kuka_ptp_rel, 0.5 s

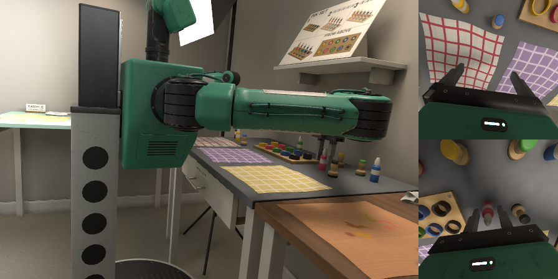R joints 91 34 -86 88 91 -95 59, 649 -171 843, -1 0 -100, -9 -100 0, 42. L joints 106 61 -91 120 103 -97 60, 477 281 913, 0 0 -100, 0 -100 0, 110. Torso joints 452. Base. Camera -150 -858 1040, 42 89 -17, 91 -42 8

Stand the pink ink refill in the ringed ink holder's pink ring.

R: PTP_REL {A1 -0.51, A2 0.06, A3 -0.12, A4 0.09, A5 -0.35, A6 0.35, A7 0.48}
R: GRIP(39.4)
